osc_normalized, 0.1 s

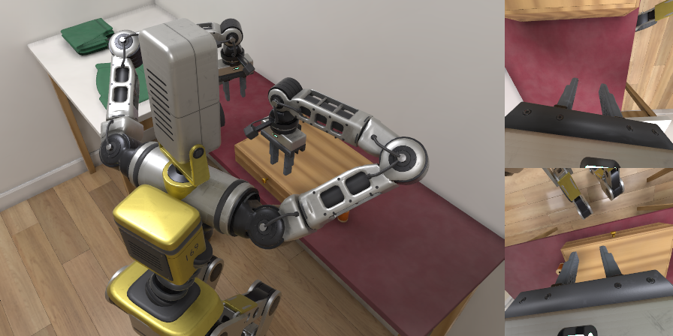R 242 -130 168, -4 1 -100, 33 94 0, 40. L 463 163 141, 0 0 -100, -81 58 0, 40. Base. Camera -443 -512 934, 59 40 -70, 54 -84 -3

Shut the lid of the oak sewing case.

done
